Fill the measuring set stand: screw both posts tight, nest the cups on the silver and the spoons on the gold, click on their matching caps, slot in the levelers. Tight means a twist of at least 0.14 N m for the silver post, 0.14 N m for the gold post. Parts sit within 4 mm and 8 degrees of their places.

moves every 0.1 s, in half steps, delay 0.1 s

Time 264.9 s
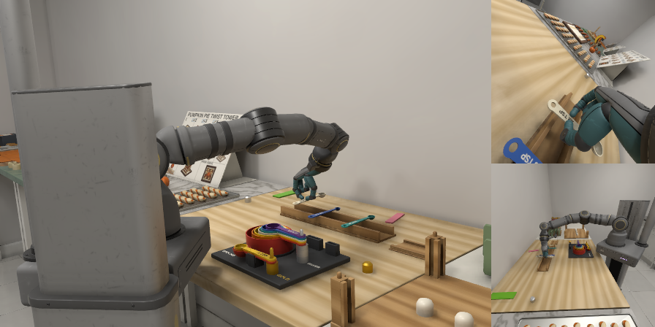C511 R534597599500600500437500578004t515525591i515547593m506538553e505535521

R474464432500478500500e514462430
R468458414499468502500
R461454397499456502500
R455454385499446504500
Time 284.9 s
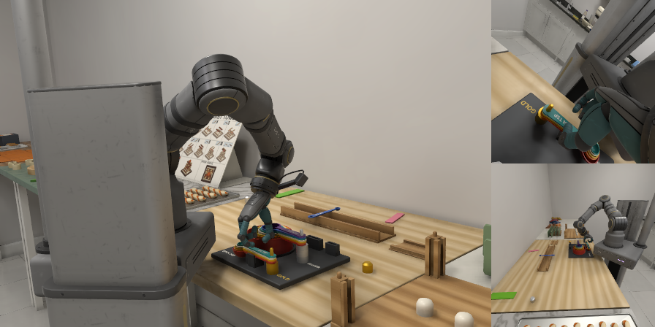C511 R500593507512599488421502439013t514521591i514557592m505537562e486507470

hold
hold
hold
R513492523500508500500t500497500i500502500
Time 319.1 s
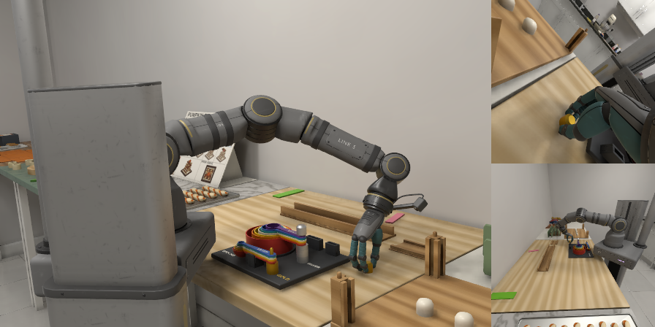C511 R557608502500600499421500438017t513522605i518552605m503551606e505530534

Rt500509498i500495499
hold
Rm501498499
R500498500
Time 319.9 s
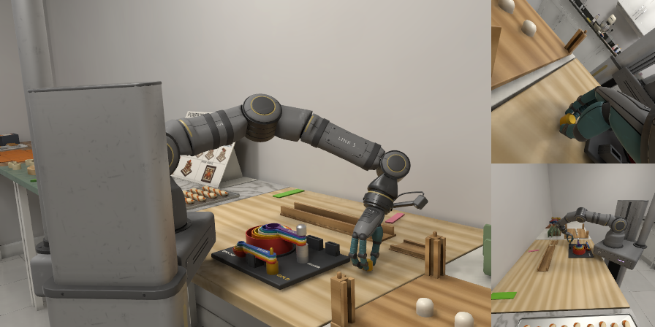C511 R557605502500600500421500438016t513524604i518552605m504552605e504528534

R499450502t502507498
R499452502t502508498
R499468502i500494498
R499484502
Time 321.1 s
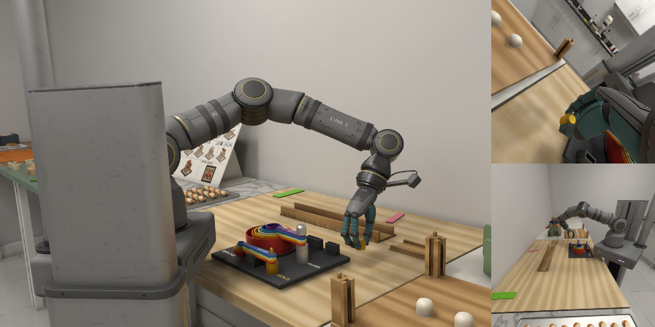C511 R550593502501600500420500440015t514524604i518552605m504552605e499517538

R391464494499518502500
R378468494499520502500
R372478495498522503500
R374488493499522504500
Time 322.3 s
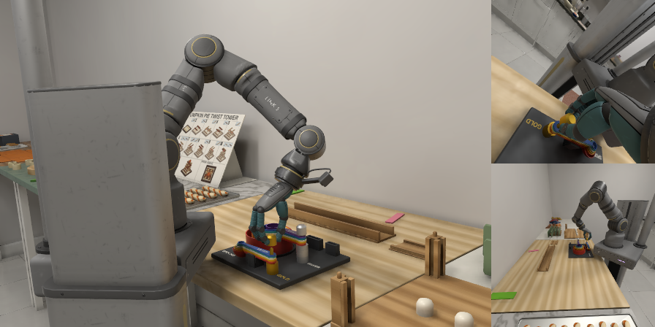C511 R506589499499600498408498460015t514524604i518552605m504552605e476495543

hold
R500502503
R501504506
R501508506498500499500
R500508503
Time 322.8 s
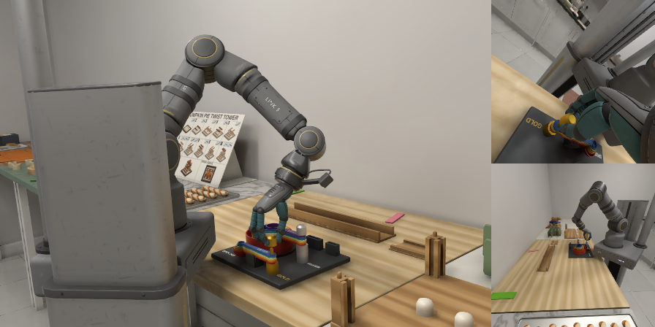C511 R506589499499600498408498460015t514524604i518552605m504552605e476495543

R500508500
R500506500
R500508500
R500508500
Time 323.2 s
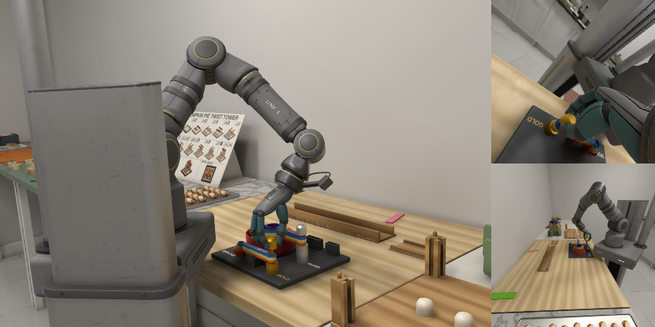C511 R506591499499600498408498460015t514524604i518552605m504552605e476496544

R499510502
R500508503
hold
hold
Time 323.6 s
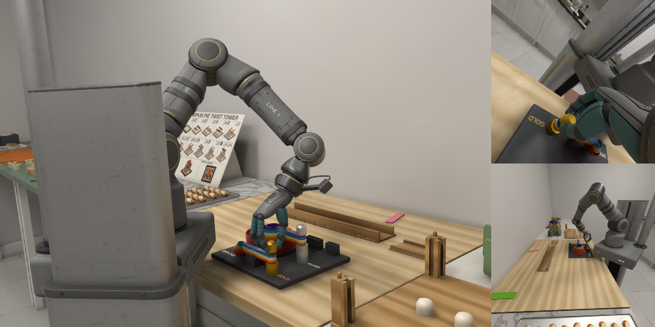C511 R506593499499600498408498461015t514524604i518552605m504552605e477497544

R500500500
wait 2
R500504500t500513497i499491498m500496499
R500508503t501516495i499489497m500495498
R500512503t501516495
R500514503t501517495i499488496m500494498
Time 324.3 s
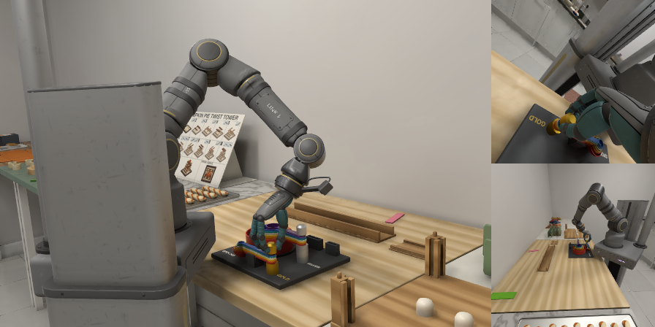C511 R506593499499600498408498461014t513525604i519552606m503552605e478497544

R502516501m500495498
R500518500
hold
hold
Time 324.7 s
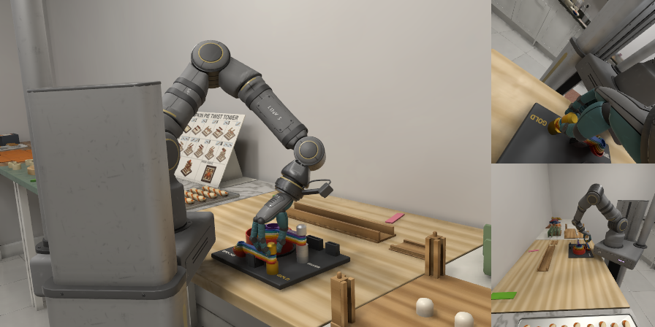C511 R506595499499600498408498460014t513525604i519551605m503551604e479498545

R500508503
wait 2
R500504503
R500498503
R500494503
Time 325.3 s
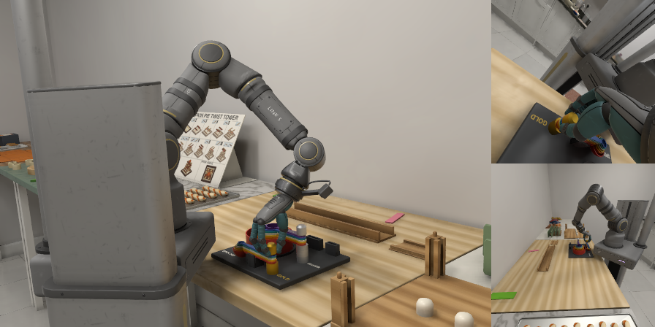C511 R506595499499600498408498460014t513525605i519551605m503551604e478498545

R500494503
hold
R500496503
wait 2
R499498502
R499500502t502513496i498491497m501496499
Rt500504499i499497499m500499500
Rt500499500i500501500m500501500
Rt500499500i501501500m500501500
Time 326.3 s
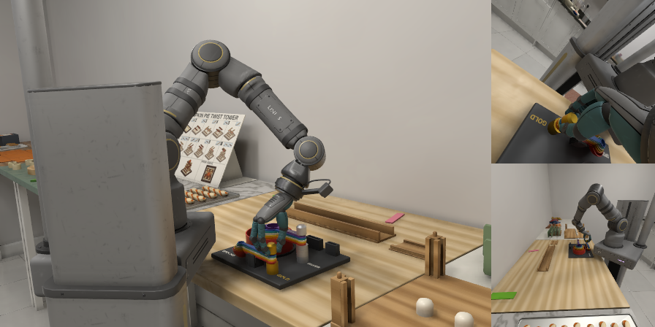C511 R506594499499600498408498460017t513523605i519552606m503552605e478498545

Rt500499500i501502500m500502500
Rt500498500i500502500m500503500
Rt500495500i500507500m500506500
Rt500492499i499510499m500509500
Rt500495499i499508499m500507500
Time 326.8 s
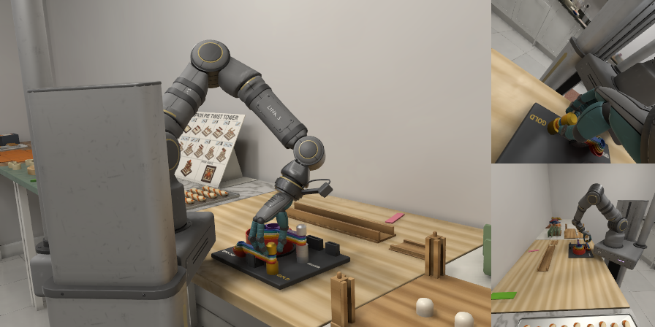C511 R506594499499600498408498460028t513518605i519559606m503559605e478498545

Ri499504500
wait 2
R502498501
R502490501
R502480501
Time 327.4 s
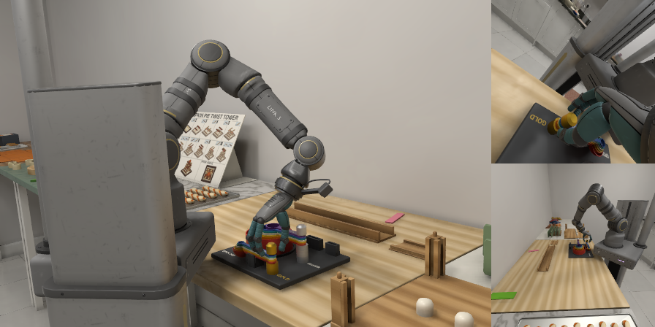C511 R506594499499600498408498461034t513516604i518563606m503562605e478498544

R500468500
R500460500
R499456502
R499458502
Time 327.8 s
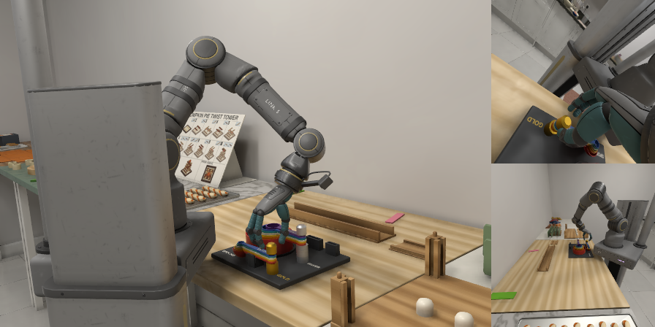C511 R506588499500600498408499460034t513516604i518563606m503563605e474494543

R499472502
hold
R502498501e502498494
Re502498494
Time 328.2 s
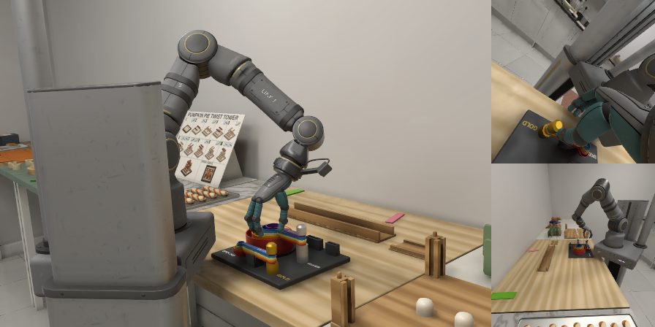C511 R506584499499600498408499461034t513516604i518563606m503563605e472492542

hold
hold
hold
Rt499497501i499504500m500497499
Rt499489502i498512501m501484489
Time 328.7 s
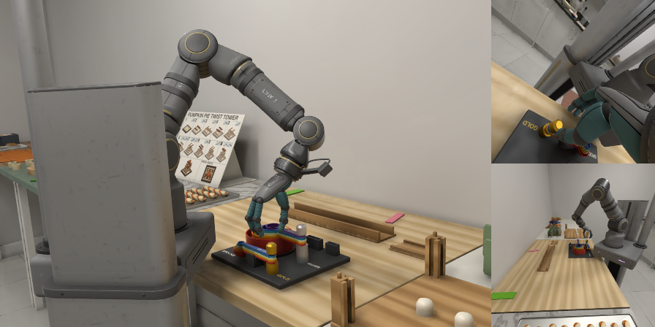C511 R506584499499600498408498461035t513515604i518564606m503562605e472492541

Rt499481501i496520500m501478475
Rt500478499i496521498m502479463
Rt501484497m501489473
hold
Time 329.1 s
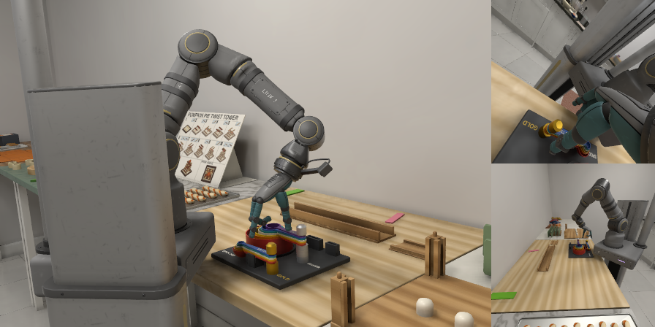C511 R506584499499600498408498461057t512493604i514587605m505537569e472492541

Ri499502499m500499495
Rm500500496
B501500500
B509502500
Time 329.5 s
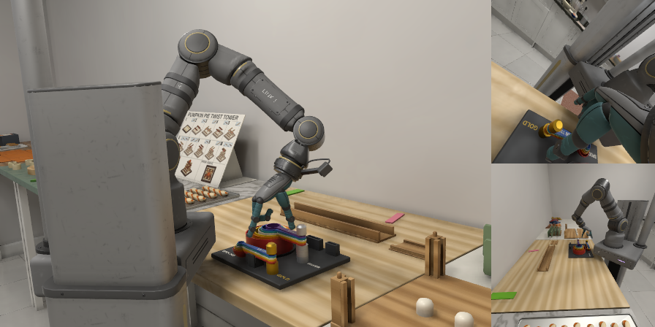C511 R506584499499600498408498460059t513490603i513586605m505536563e473492541

Rm500500499 B523505499
B534507498
B536507498
B526506499
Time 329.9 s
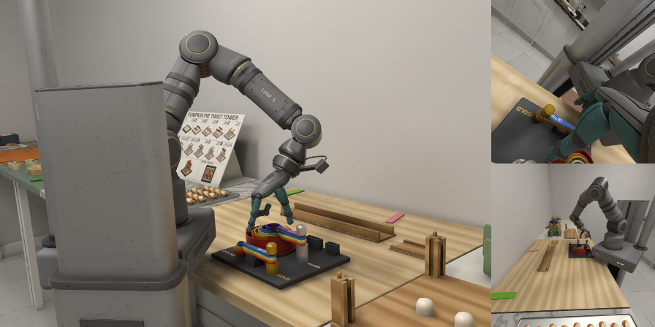C511 R506584512499600497408498461059t513490603i513586605m505536563e472492554

hold
hold
hold
hold
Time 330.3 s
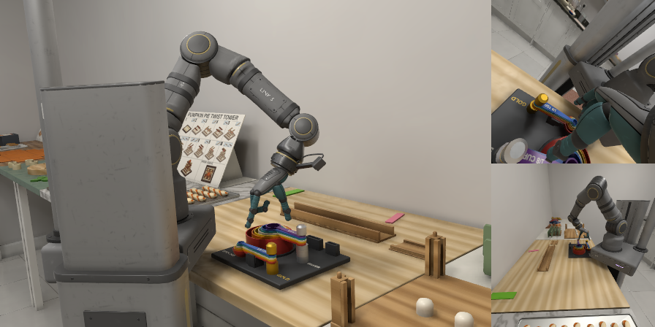C511 R505584514499600498408498461059t513490603i513586605m505536563e472492556

hold
hold
hold
R503500502500498500500t500502501i500499500
R518500516498492499500t500509500i500494500
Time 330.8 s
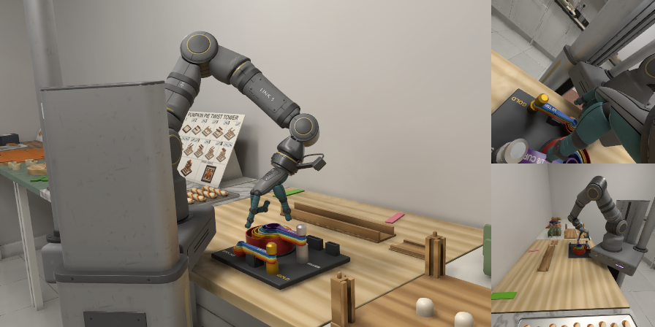C511 R505584514499600498408498461059t513490603i513587605m505536563e472492556

R537502534498484499500t500514495i500489492
R562506553497470498500t500515489i500490490
R580512567495458496500t500512488i500490487
R594516581494446495500t500511491i500490492
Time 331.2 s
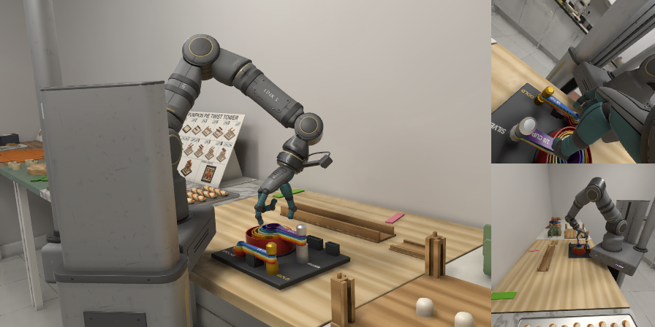C511 R513585521501600496414499449036t513506597i513573597m505536563e473496561

R603518589492436494500t500509496i500493497
R607520593493426492500t499501499i500499500m500500499
R610520593496420489500t500502499i500498499m500501500
R610522593497416488500i500497498
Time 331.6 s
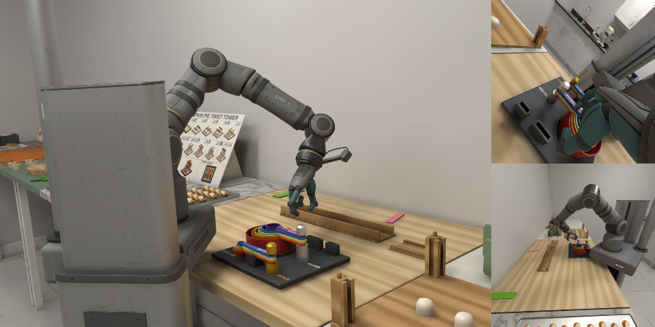C511 R532588536506600493442498419025t513513591i513566592m505536562e475504568

R610524593498414486500t501506499i501493498m500500498
R610526593498412486500t501508498i502491497
R610528593501412486500t500501500i500499501m500499500
R610528590501414486500t500499500i500499500m500500501
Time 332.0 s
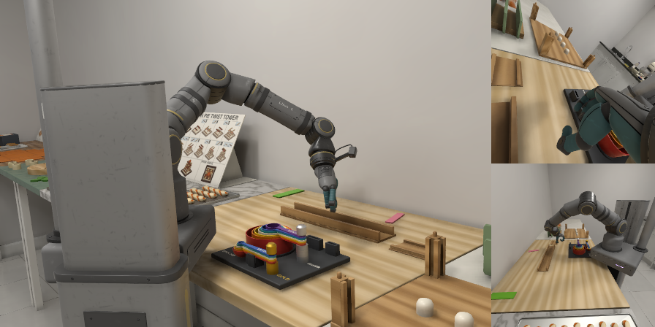C511 R553593554516599498492499400015t514520589i515558589m505537561e476511573

R610530590504414485500t500497501i499504502m500500502
R611532588505418486500
R611532588507422488500
R608532583507430491500
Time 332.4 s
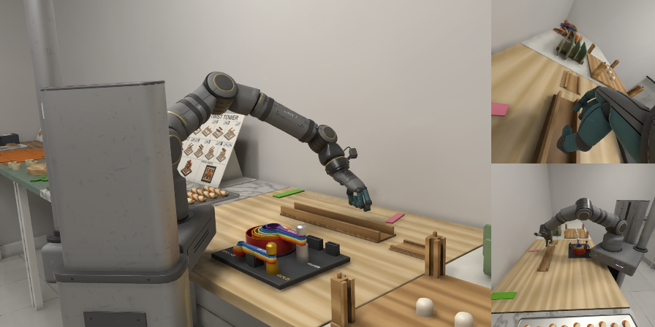C511 R573599571521597510543500410019t514517590i514561592m505536562e482519572

R601532578507436491500
R587528567506450492500
R573524556505462494500
R555516540505474496500
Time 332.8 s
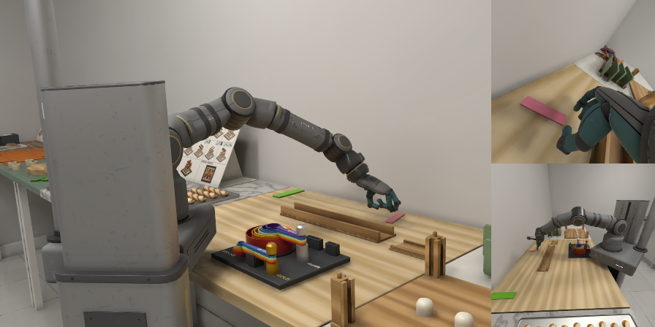C511 R590604585519596521573500432020t514517590i514562592m505536563e493531567

R538512527504482498500
R520504513
R508502506
hold
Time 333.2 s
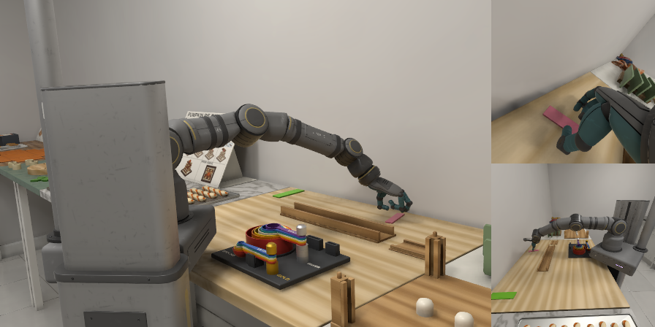C511 R596607590518595524580500439020t514517590i514562592m505536563e497537563

R500500500501500498500
R500498500
hold
hold
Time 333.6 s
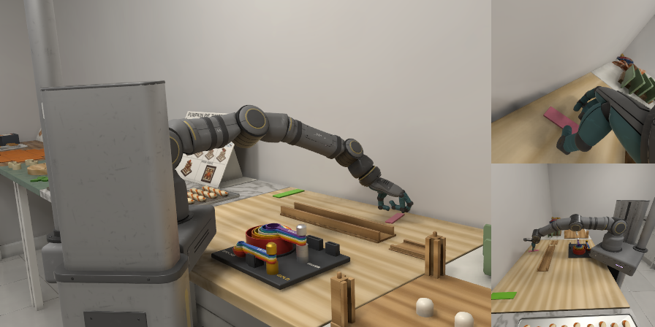C511 R597607590518595525580500439020t514517590i514562592m505536563e497537563

hold
R498510499
R498520496
R498528496
R500528497
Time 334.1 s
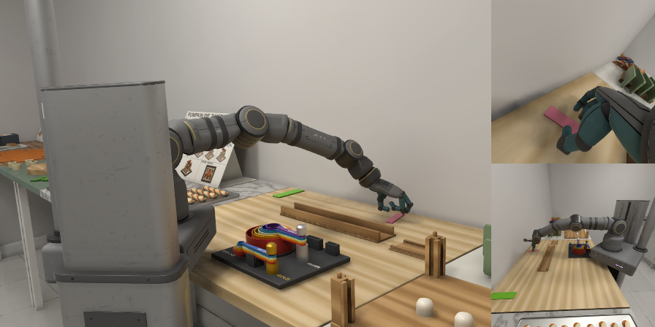C511 R596609590519595525580500439020t514517590i514562592m505536563e497539563

R500522500
R500516500
hold
hold
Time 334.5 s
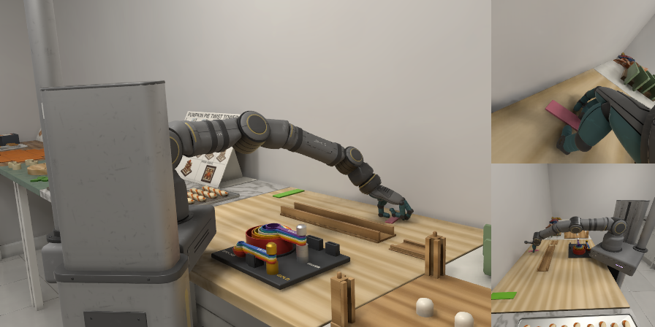C511 R597612589519595525580500439019t514517590i514561591m505536563e497541563

hold
Rt500505500i500495500
hold
hold
Ri500496501
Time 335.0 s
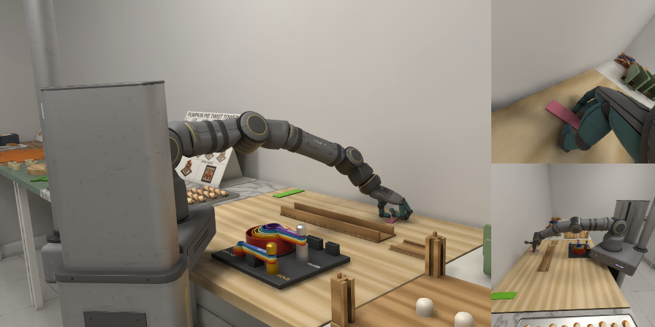C511 R596612589519595525580500439014t514520590i514557591m505536563e497541563

R500506500i500496501
Rt500502501i500496501
Rt500503501i500495501
Ri500499500
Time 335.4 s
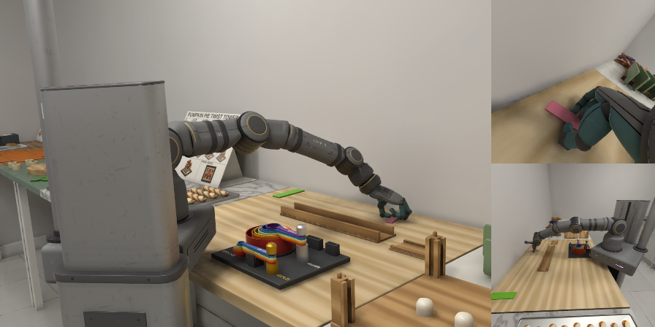C511 R597612589519595525580500439010t514522591i515553592m505536563e498541563

Rt500506498i501494497m500500499
Rt501513495i503488493m500500497
Rt502518492i504483490
Rm500500497
R500502500t502519491i503481489m500500497
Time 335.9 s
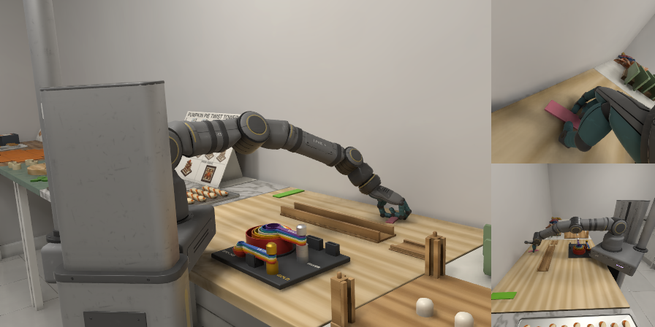C511 R596612589519595525580500439009t515523590i515553591m505536560e498541563

R500494500
R500480500m500500497
R500464500
R500454500t501516492i503486492m500500497
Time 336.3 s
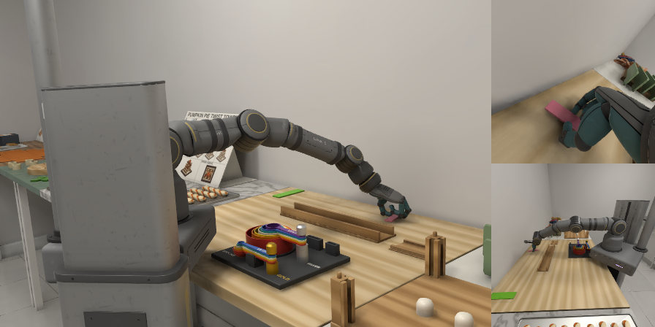C511 R597609589519595525580500439009t515523591i515553592m505537556e497538563

R499450502t500511495i502490495
R499460502t500509495i502491495m500500498
R500476500m500501498
R500490500
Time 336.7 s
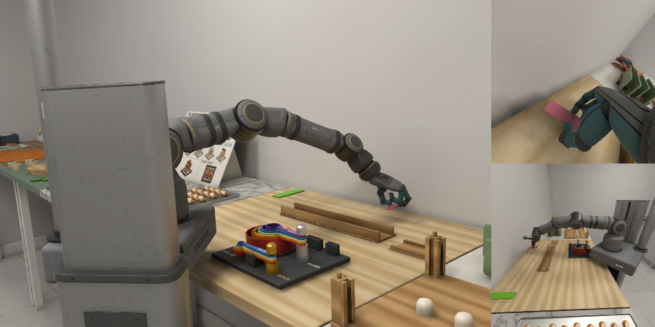C511 R596602589519595525580500439009t515523591i516553592m505537553e496533564

hold
hold
hold
R481494505500484500500
R461488511500466500500
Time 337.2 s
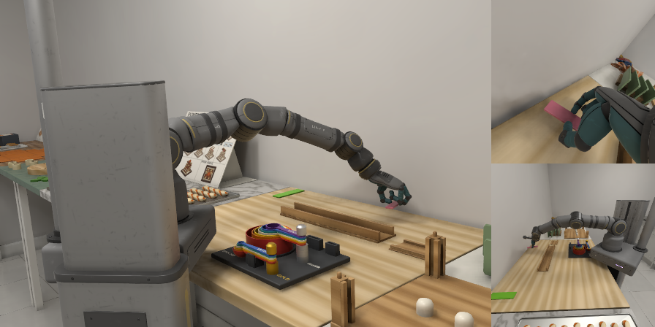C511 R596602589518595525580500440010t515523591i516553592m505538553e496532564

R441482518500446500500t500510495
R431482520500434500500t500512494i501488494
R430484522502424501500t501514493i502487492
R430488522502420501500t501515492i502485491
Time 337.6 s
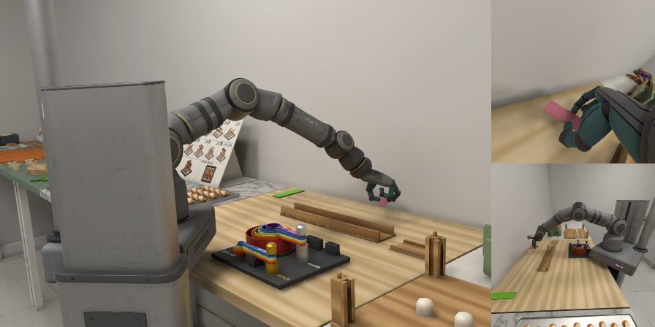C511 R586599593509595530595500470009t515523591i515553592m505538553e492514560

R434488523502418501500t502517491i502483490
R439488524502418501500t502518490i500482488
R444488523502416501500
R447488522503418502500
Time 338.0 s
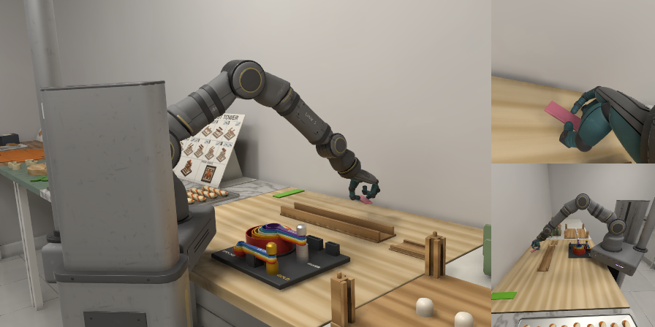C511 R573598597493595530598501521009t514524591i515553592m505538553e499508537

R450488519503418502500t502519489e547568367
R450490519503418502500e539584394
R452492516504418501500e533590427
R451498518505418504500e525588461
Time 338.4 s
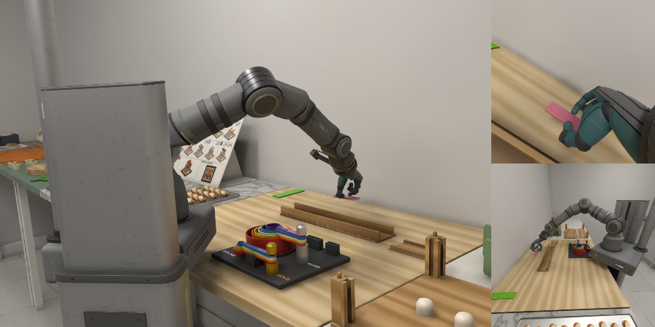C511 R562596601479595522574501567009t515524591i515553592m505538553e507520518

R448502518504420505500e520580490
R445504518502420504500e518570516
R443506522502420504500e513562538
R440508522500418503500
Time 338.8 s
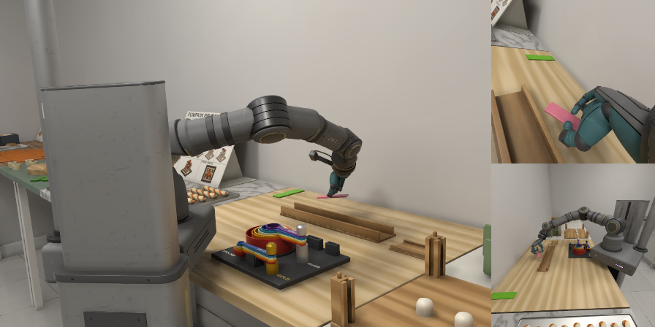C511 R552596604469595510531500595009t515524591i515553592m505538553e510533520

R436510524500418503500
R435512525500418503500
R429516526499420502500
R428518528499424502500
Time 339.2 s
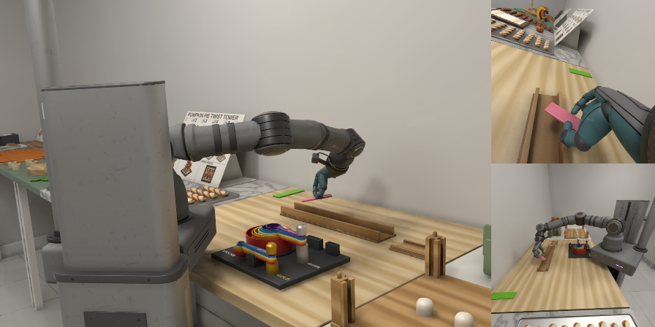C511 R540598607467594493479500598009t515524591i515553592m505538553e510540533

R432516526499434502500
R441516520499448502500t501517490i503483490
R458518515499464502500t500513493i502487493
R474520508497480500500t500509495i501491496m500501499
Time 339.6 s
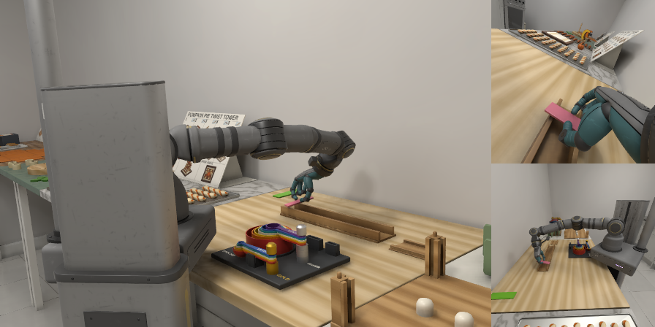C511 R529602611472594480443500582009t515524591i516553592m505538553e507544545

R488518503
R494516501
R499510502500500500500m500500501
Rt500511494i502489495
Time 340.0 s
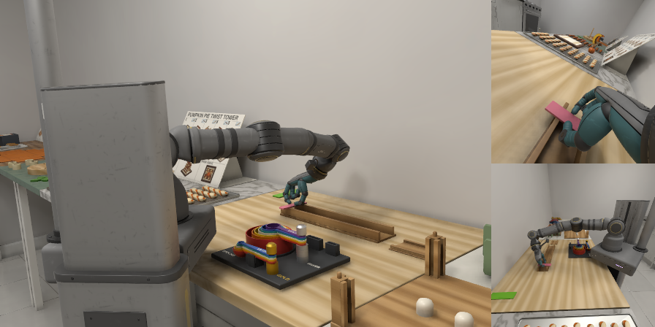C511 R526604612473594478438500579010t515523591i515553592m505538552e506545547

Rt500513493i502488494
Rt500515492i503486493
Rt500517491i503484491
Rt500513494i502487494
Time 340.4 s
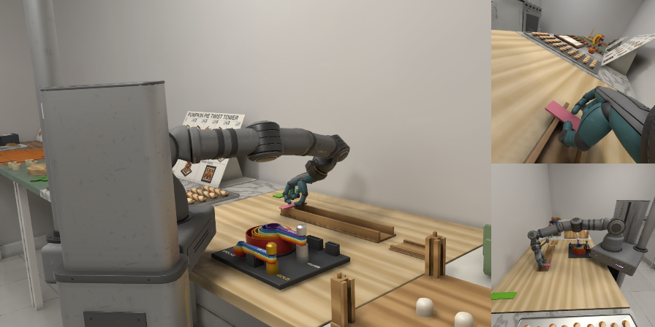C511 R526604612473594478438500579010t516524591i517553592m505538553e506545547

Rt500504499i497495498
Rt500499501i497500500
Rt500498501i498501500
Rt500497500i499502500
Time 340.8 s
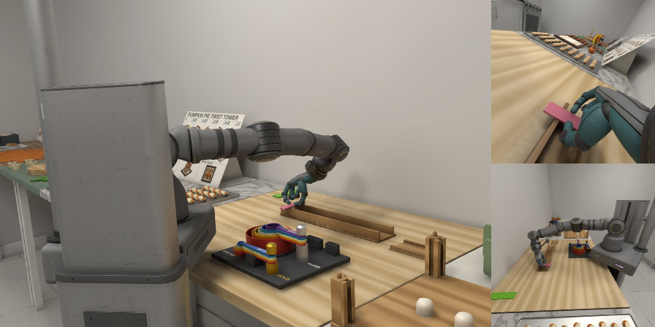C511 R526604612473594478438500578010t515523591i515554592m505538553e506545547

R500504500500500500500t500496501i499503500
Rt499494500i498507499m500499501
Rm500499504
Rt499498499i499505500m500500505
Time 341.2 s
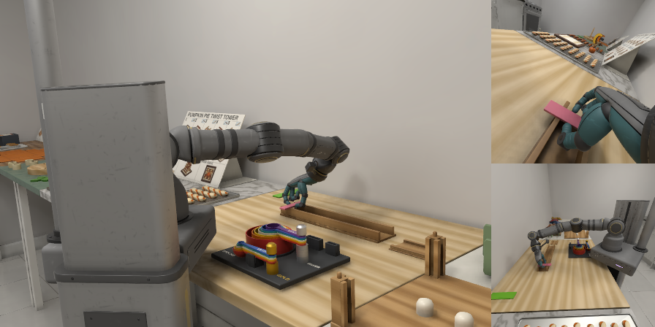C511 R526605612473594478438500578018t515518591i514559591m505538553e506545547

Ri500502500m500500505
Rm500500505
R500494500m500499504
R500490500m500499503
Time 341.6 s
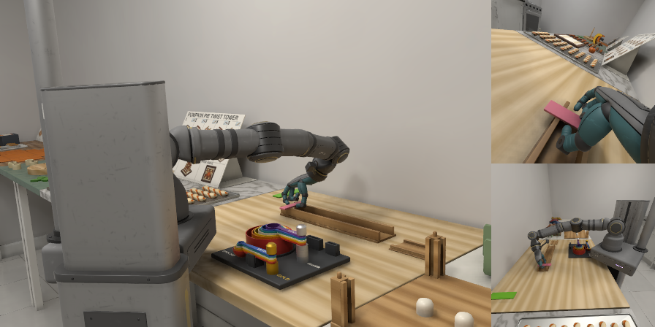C511 R526605612473594478438500578020t514517590i514562591m505537560e506545547

hold
hold
hold
R495496496512500484500
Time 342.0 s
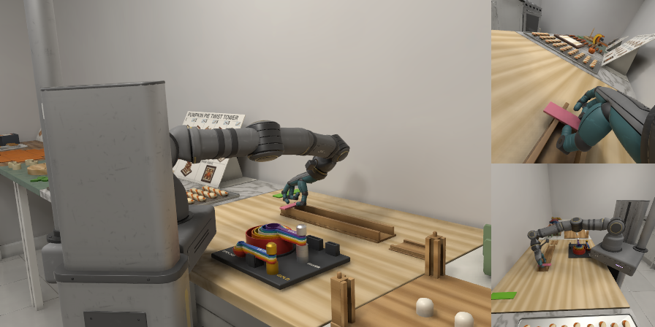C511 R526604612473594478438500578020t514517590i514562591m505536562e506545547

R491492493524500468500e529458401
R485488486533500457500
R482490484543500445500
R479494481551500434500
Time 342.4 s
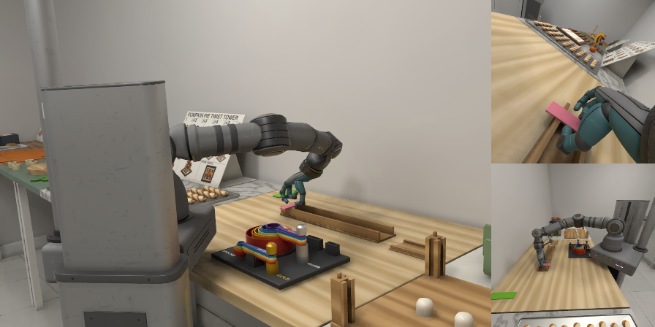C511 R525603611492599492438501578020t514517590i514562591m505536562e510536527

R476498482559498427500
R476500482559498427500
R477504484553498435500
R479506488543498447500
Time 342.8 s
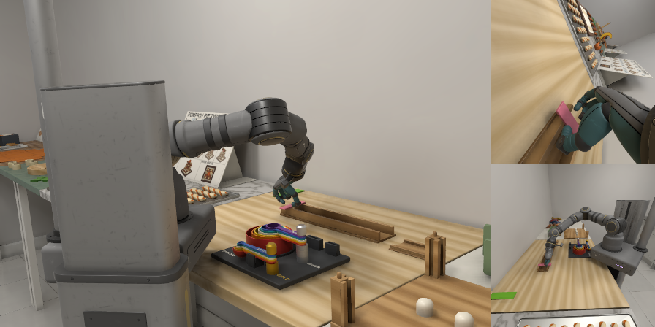C511 R523603608537589527438502579020t514517590i514562591m505536562e506525507

R485504493529498469500
hold
hold
hold
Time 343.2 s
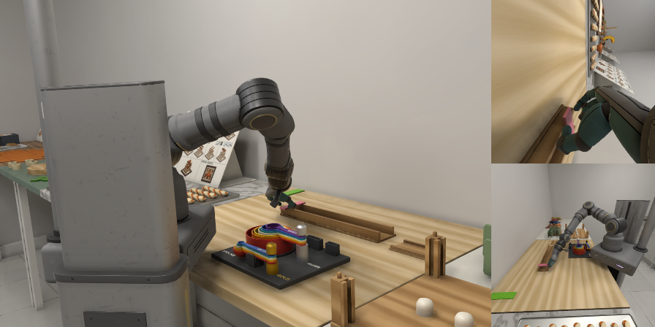C511 R522603607552575541438500578020t514517590i514562591m505536562e504520507

R497504508499494502500
R500508510499488502500e510570467
R501510508e509570469
R503508502
